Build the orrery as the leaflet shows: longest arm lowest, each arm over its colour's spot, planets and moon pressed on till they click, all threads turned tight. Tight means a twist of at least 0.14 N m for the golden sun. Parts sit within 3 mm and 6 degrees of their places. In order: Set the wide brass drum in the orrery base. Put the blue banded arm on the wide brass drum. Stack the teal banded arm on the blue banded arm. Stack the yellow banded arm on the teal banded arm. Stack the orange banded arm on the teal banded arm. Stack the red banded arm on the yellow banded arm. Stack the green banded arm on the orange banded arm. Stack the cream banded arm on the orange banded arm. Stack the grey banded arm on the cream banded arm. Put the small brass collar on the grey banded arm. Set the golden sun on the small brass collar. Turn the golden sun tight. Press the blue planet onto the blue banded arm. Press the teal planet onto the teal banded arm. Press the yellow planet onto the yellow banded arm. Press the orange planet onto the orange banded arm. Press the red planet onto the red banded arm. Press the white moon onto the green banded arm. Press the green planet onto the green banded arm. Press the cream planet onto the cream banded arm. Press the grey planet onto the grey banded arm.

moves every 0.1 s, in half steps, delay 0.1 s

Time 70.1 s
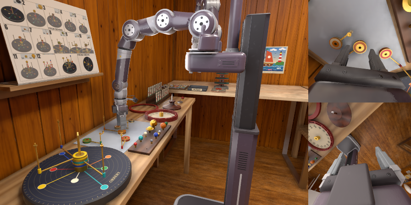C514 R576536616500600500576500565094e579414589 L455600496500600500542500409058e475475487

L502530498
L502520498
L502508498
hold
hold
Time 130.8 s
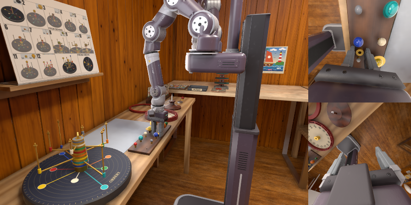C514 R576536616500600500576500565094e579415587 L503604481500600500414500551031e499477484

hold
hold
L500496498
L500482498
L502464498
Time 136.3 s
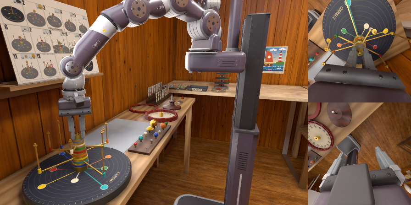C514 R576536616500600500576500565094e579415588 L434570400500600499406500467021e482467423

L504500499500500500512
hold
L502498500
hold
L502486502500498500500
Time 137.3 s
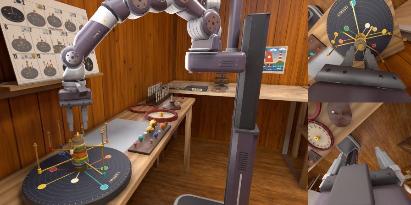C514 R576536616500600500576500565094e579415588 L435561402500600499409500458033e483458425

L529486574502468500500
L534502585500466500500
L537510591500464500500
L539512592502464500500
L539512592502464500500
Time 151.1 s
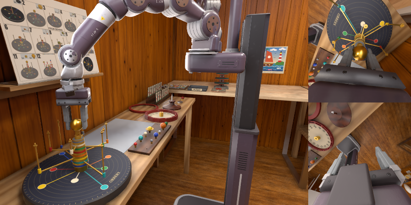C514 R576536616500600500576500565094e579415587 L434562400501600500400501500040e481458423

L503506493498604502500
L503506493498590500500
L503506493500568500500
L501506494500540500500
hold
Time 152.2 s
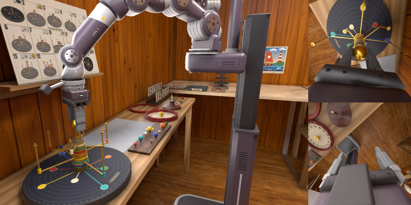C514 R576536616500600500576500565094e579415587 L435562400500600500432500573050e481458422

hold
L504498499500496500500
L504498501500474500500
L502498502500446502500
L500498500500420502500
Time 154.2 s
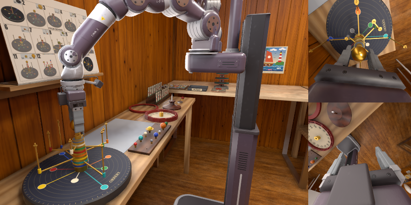C514 R576536616500600500576500565094e579415587 L435562399500600500564500423050e481458422

L502498500502394500500
L502498500500394502500
L502498502500394502500
L502498502500392500500
L502498500500392500500
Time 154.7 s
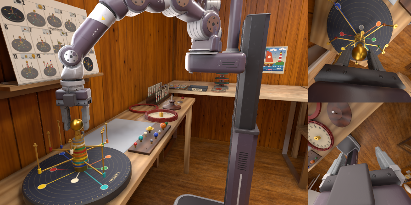C514 R576536616500600500576500565094e579415587 L435562399500600500599500512050e481458422

L502498500500394502500
L502498500500394502500
L502498500502394500500
L502498502502394500500
L502498500500398502500
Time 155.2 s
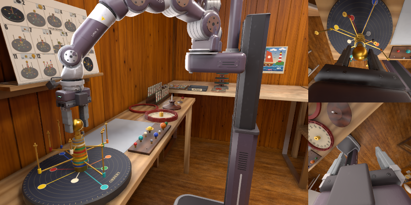C514 R576536616500600500576500565094e579415587 L435562399500600501542499591050e481458422

L502498500498412502500
L502498502500432500500
L502498502500462500500
L502498500500488500500
hold
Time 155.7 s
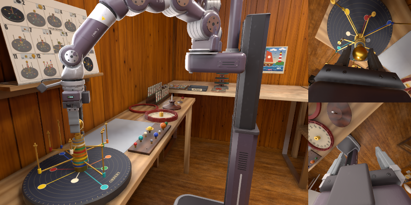C514 R576536616500600500576500565094e579415587 L435562399500600500482500598050e481458422

L502498500500500500486
hold
hold
hold
L502498498500504500495
L502498498500528500500
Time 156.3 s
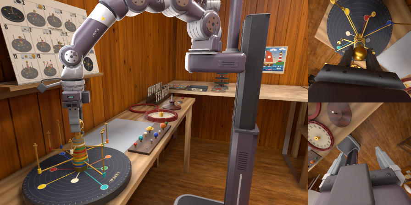C514 R576536616500600500576500565094e579415587 L435562400500600500482500598041e481458422

L502498498500554500500
L502498498500580500500
L502498498498598500500
L504498497498606500500
L504498499498608500500
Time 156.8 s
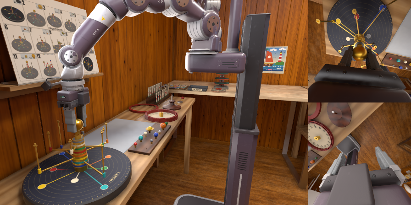C514 R576536616500600500576500565094e579415587 L435562399500600500537500593041e481458422

L504498499498608500500
L504498499498608500500
L504498499498606500500
L504498499498606500500
L504498499498608500500
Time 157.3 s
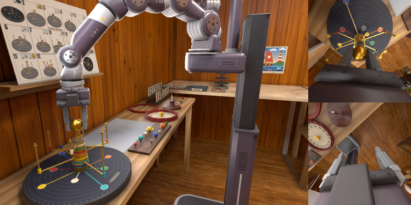C514 R576536616500600500576500565094e579415587 L434562399500600500598499518041e481458422

L504498499500608500500
L504498499500606500500
L504498499500606500500
L506498499498606500500
L506496499498606500500
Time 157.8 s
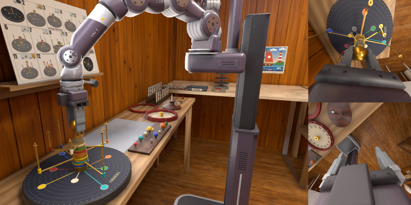C514 R576536616500600500576500565094e579415587 L434562399500600500567500426041e481458422

L506496499500608498500
L506496499498606498500
L506496499498606500500
L505496497498608500500
L505496497498608498500
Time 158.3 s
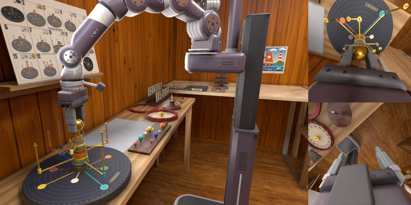C514 R576536616500600500576500565094e579415587 L434562400500600501474501404041e481458422

L505496497496606499500
L505496497496606501500
L505496497498606500500
L505496497498606502500
L505496497498606502500
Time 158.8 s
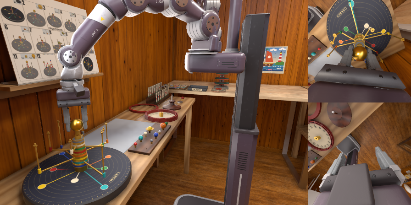C514 R576536616500600500576500565094e579415587 L434562400501600500404501471041e481458422

L504496497498608500500
L504496497498604500500
L504496497498588502500
L504496497500568500500
L504496497500540500500
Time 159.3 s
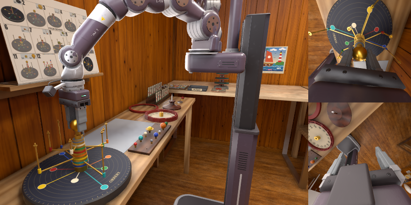C514 R576536616500600500576500565094e579415587 L434562400500600500421500561041e481458422

hold
hold
hold
L504496497500498500510
hold
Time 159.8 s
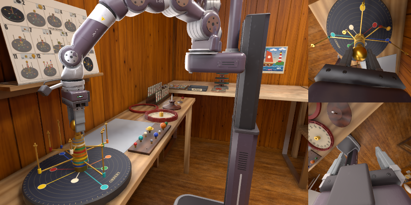C514 R576536616500600500576500565094e579415587 L434562400500600500433500574041e481458422

hold
hold
L500498500500486500500
L500498500500460500500
L502498500500432502500
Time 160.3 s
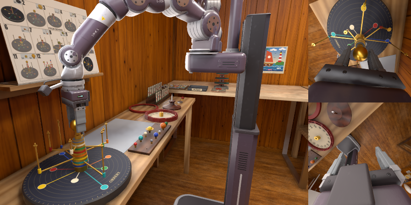C514 R576536616500600500576500566094e579415587 L435562399500600500429500571051e481458422

L502498502500410502500
L504498501500398500500
L502498500500394500500
L502498500500394500500
L502498500500394500500
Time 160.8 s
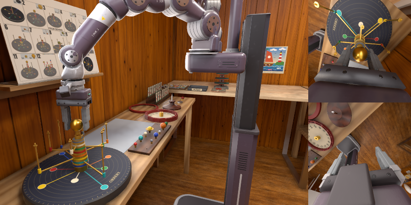C514 R576536616500600500576500565094e579415587 L435562399500600500400500495051e481458422

L502498500502394500500
L502498500502394502500
L502498500500392502500
L502498502500392500500
L502498502502394500500
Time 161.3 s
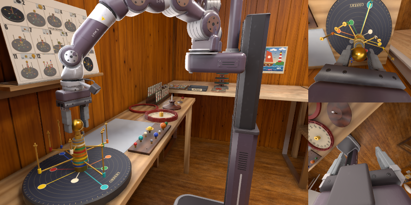C514 R576536616500600500576500565094e579415587 L435562399500600500451500413051e481458422

L502498500502394500500
L502498500500394500500
L502498500500394500500
L502498502500394502500
L502498500500394502500
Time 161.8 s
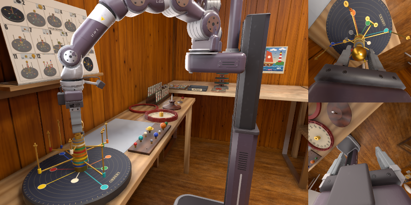C514 R576536616500600500576500565094e579415587 L435562399501600500547500412051e481458422

L502498500502392500500
L502498500502392500500
L502498502500394502500
L502498502500394502500
L502496500500394500500
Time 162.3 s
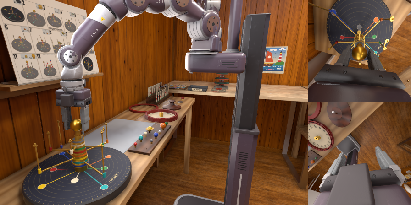C514 R576536616500600500576500565094e579415587 L435562399500600500600500493051e481458422

L502496500500394500500
L502498500500394502500
L502498500500394502500
L502498500502392500500
L502498502502392500500
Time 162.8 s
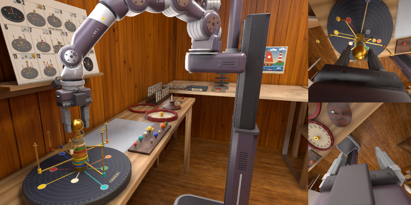C514 R576536616500600500576500565094e579415587 L435562399500600500559500580051e481458422

L502498502500404500500
L502498500500422500500
L502498500500446502500
hold
L502498500500494500500
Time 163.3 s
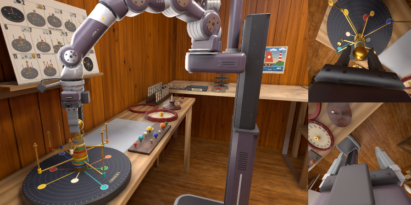C514 R576536616500600500576500565094e579415587 L434562399500600500483499599051e481458422

hold
L502498502500500500485
hold
L504498497
hold
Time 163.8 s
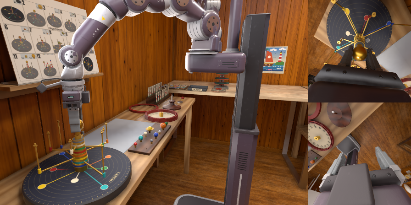C514 R576536616500600500576500565094e579415587 L434562400500600501481499598041e481458422

L504498497498516500500
L504498497498542500500
L504498497498568500500
L504498497498590500500
L504498497498604498500
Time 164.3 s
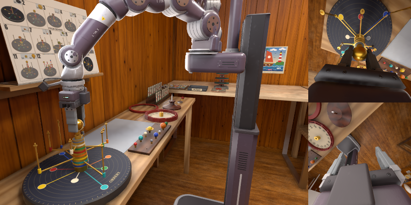C514 R576536616500600500576500565094e579415587 L434562400499600501518499598041e481458422

L504498497498608498500
L504498499498608500500
L504498499498608502500
L504498499498608502500
L504498499498608500500
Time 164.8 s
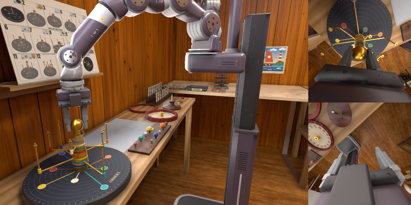C514 R576536616500600500576500565094e579415587 L434562399500600501592499538041e481458422

L504498499498608500500
L504498499498608500500
L504498499498608500500
L504498499500608500500
L504498499500608500500
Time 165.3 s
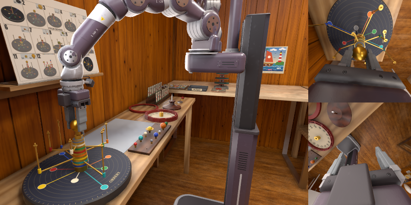C514 R576536616500600500576500565094e579415587 L434562399500600500582500442041e481458422

L506496499500608500500
L506496499500608500500
L506496499498608500500
L506496499498608500500
L505496497498608498500
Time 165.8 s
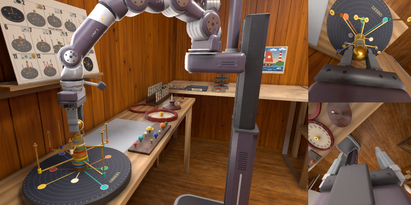C514 R576536616500600500576500565094e579415587 L434562400500600500495500400041e481458422

L505496497498608498500
L505496497498608500500
L505496497498608500500
L505496497498608500500
L504496497496608501500
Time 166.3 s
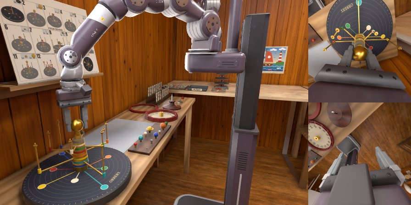C514 R576536616500600500576500565094e579415587 L434562400500600501413501451041e481458422

L504496497496608501500
L504496497498608500500
L504496497500608500500
L504496497500598500500
L504496497498582500500
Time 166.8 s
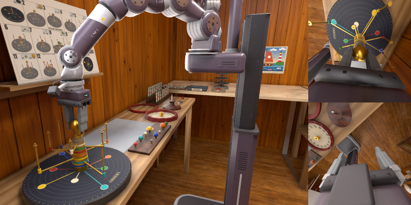C514 R576536616500600500576500565094e579415587 L434562400500600500411500547041e481458422

L504496497498556502500
L504496497500526500500
hold
hold
L504496497500500500510
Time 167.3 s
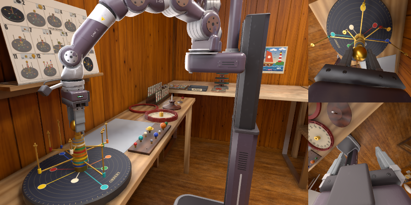C514 R576536616500600500576500565094e579415587 L434562400500600500432500573041e481458422

hold
hold
hold
L500498502500496500500
L500498502500474502500
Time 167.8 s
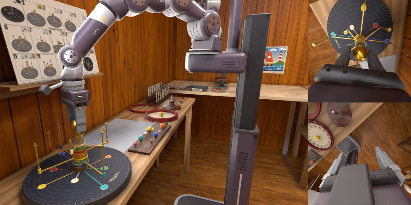C514 R576536616500600500576500565094e579415587 L435562399500600500431500573051e481458422

L502498500500446502500
L504498499500420500500
L504498499500404500500
L502498500500396500500
L502498500500394500500
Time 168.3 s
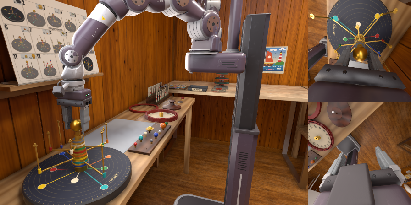C514 R576536616500600500576500565094e579415587 L435562399500600500401500515051e481458422

L502498502500394500500
L502498502502394502500
L502498500502392502500
L502498500500394500500
L502498500500394500500
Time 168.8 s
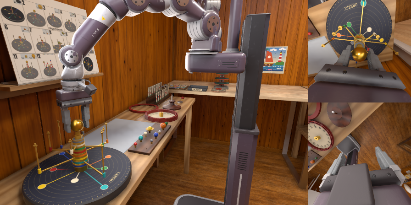C514 R576536616500600500576500565094e579415587 L435562399500600500435500424051e481458422

L502498500502394500500
L502498500502394500500
L502498500500394500500
L502498502500394502500
L502498502500394502500
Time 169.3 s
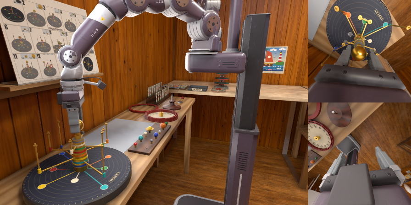C514 R576536616500600500576500565094e579415587 L435562399501600500529500404051e481458422

L502498500500394500500
L502498500502394500500
L502498500502392502500
L502498500500394502500
L502498502500394500500
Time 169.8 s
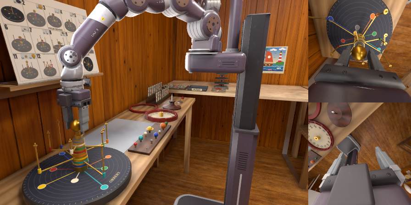C514 R576536616500600500576500565094e579415587 L435562399500600500596500473051e481458422

L502496502500394500500
L502496500500394502500
L502498500500394502500
L502498500502394500500
L502498500502394500500
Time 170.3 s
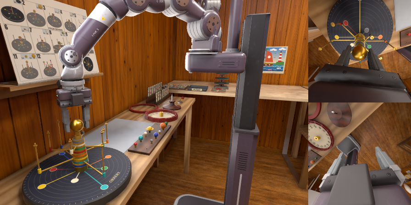C514 R576536616500600500576500565094e579415587 L435562399500600500574500567051e481458422

L502498500500394502500
L502498502500396502500
L502498502500412500500
L502498500500432500500
L502498500500462500500
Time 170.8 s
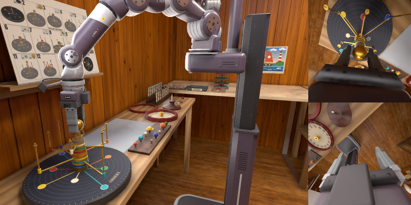C514 R576536616500600500576500565094e579415587 L435562399500600500493500600051e481458422

L502498500500488500500
hold
L502498500500500500485
hold
hold
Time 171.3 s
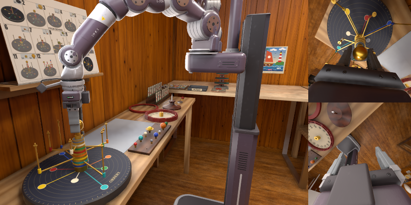C514 R576536616500600500576500565094e579415587 L435562400500600500482500598041e481458422

hold
L502498498500504500500
L502498498498528500500
L502498498498554500500
L504498497498580500500
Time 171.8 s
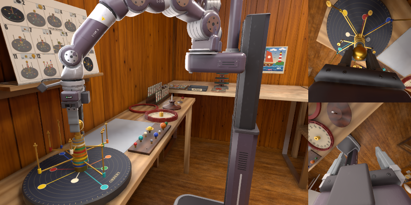C514 R576536616500600500576500565094e579415587 L435562400500600500496500600041e481458422

L504498497498598500500
L504498497498606500500
L504498499498608500500
L504498499498608500500
L504498499498608500500
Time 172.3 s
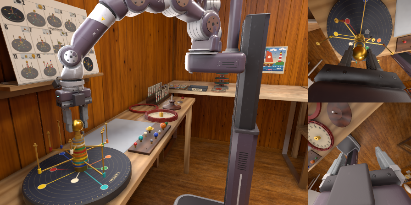C514 R576536616500600500576500565094e579415587 L434562399500600501577499563041e481458422

L504498499498608500500
L504498499498608500500
L504498499498608500500
L504498499498608500500
L504496499500608500500
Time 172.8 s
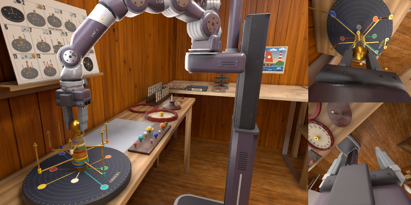C514 R576536616500600500576500565094e579415587 L434562399501600500595499468041e481458422

L504496499500608500500
L506496499500606500500
L506496499498606500500
L506496499498608500500
L506496499500608500500
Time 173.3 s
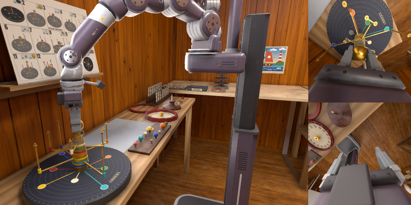C514 R576536616500600500576500565094e579415587 L434562399500600500524500403041e481458422

L506496499498608498500
L506496499498608498500
L505496497498608498500
L505496497498608500500
L505496497498608500500
